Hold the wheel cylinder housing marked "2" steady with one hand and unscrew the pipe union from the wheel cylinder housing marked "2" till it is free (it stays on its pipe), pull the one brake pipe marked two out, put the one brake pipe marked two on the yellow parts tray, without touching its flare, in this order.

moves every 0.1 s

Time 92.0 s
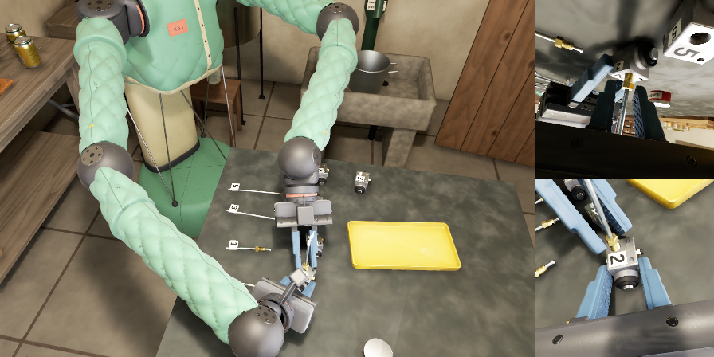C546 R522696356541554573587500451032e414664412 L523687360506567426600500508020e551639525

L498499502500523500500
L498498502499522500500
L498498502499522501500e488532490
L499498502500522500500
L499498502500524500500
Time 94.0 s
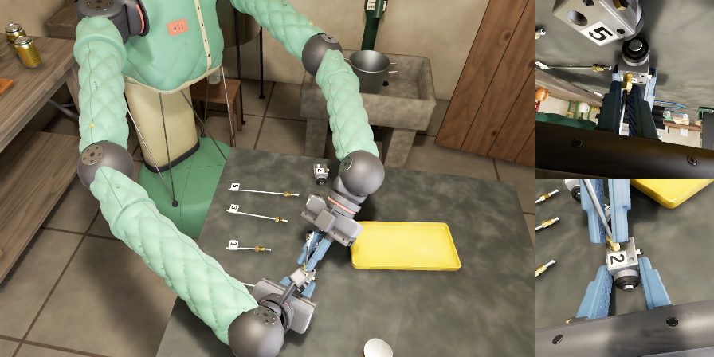C546 R522696356541554573587500451032e414664412 L523687360450567445574499432010e541658518

R500499503 L501498501501478500500
L501498501500476500500
L501498501500475500500
L501498501500475501500e502481500
L501498501500476501500
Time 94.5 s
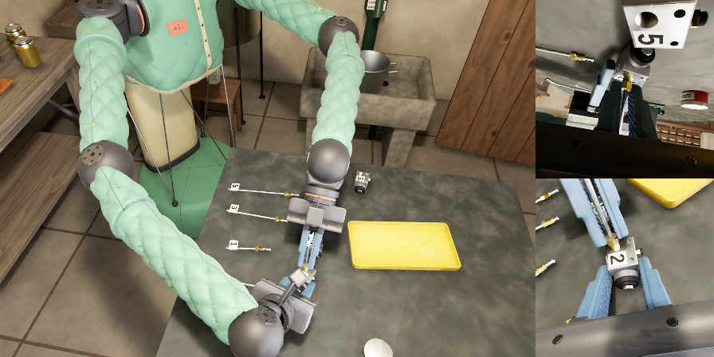C546 R522696356541554573587500451032e414664412 L523687360482566427597500476010e553648526

L501498502500477501500
L501498502501477501500e486481490
L501498502501475500500
R499499503 L501499502500473500500
L501499502500467501500e471508479
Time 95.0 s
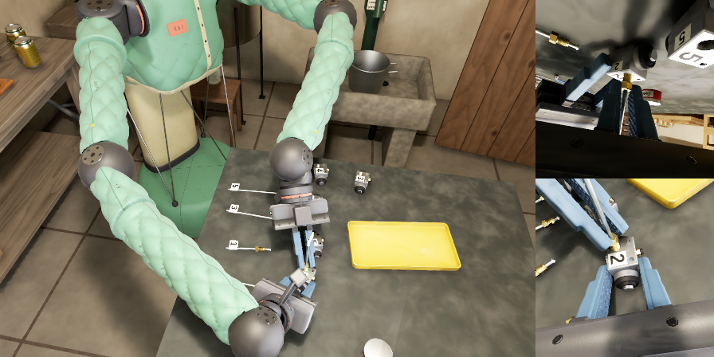C546 R522696356541554573587500451032e415664412 L524687360518566427597499524010e548633523

L502499502500462501500
R500499503 L502499502500460501500
L502499503500461501500e441510465
L501499503499467501500
L500499503499477501510
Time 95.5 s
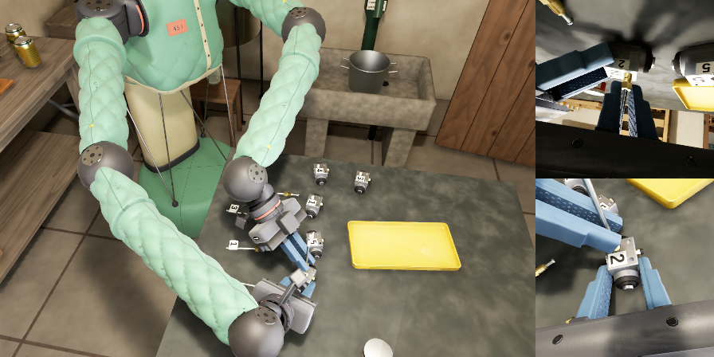C546 R522696356541554573587500451032e415664412 L525687360560566455561500580010e526634509

L501499503500487501500
hold
hold
L500499503500501501500
L499498502500506501500
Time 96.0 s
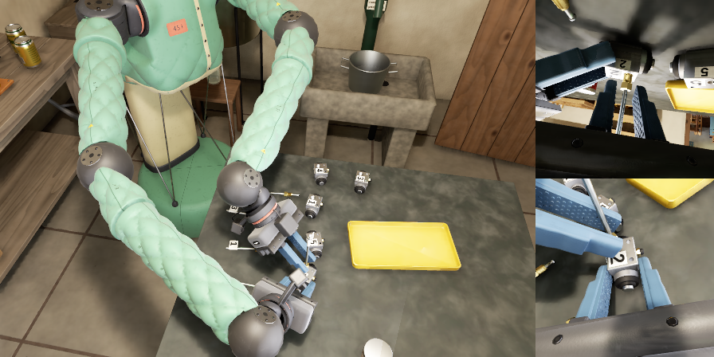C546 R522696356541554573587500451032e414664412 L525687360562567458556500583020e521635507

L499498501500513500500e510504505
L500499501500524500500
L499499501500534500500
L499498501500541501500e543514524
L497498500500543501500e535514522
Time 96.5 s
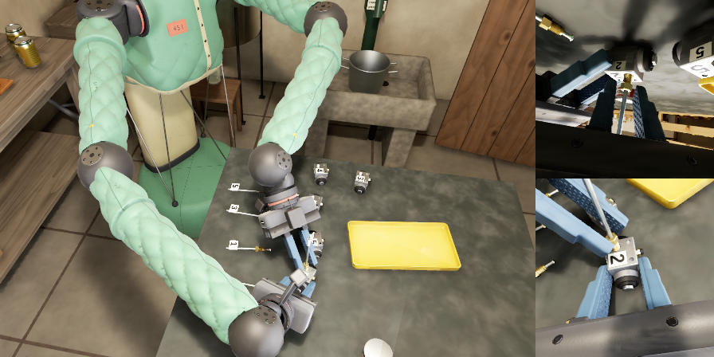C546 R522696356541554573587500451032e414664412 L524687360535567434589500546020e541634518

L498498500499538500500e523516514
R499499502 L497498501499533500500
L497498501500529500500
L499498501500526501500
L498498502500526501500
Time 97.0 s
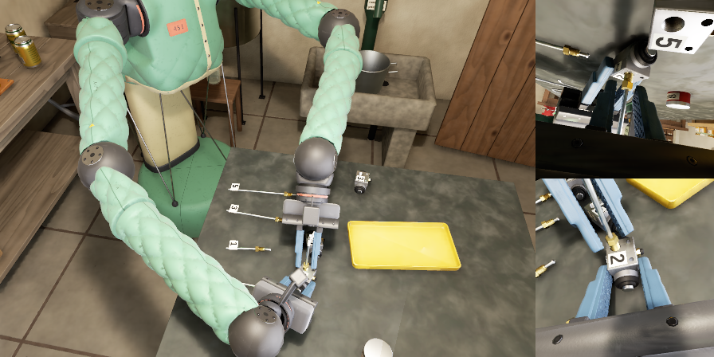C546 R522696356541554573587500451032e414664412 L523687360491567426599500487020e552643525

L498499502499525500500e488536490
L498499502499527500500
L498498503499528500500
L498498503500526500500
L498498503500523500500
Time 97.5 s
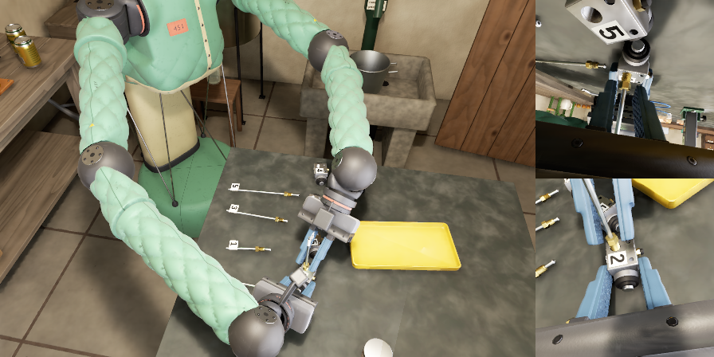C546 R522696356541554573587500451032e414664412 L523687360454567442578500438020e546656521

L497498503499518500500
L499498504499512499480
R500499503 L500497504500506499500
hold
hold
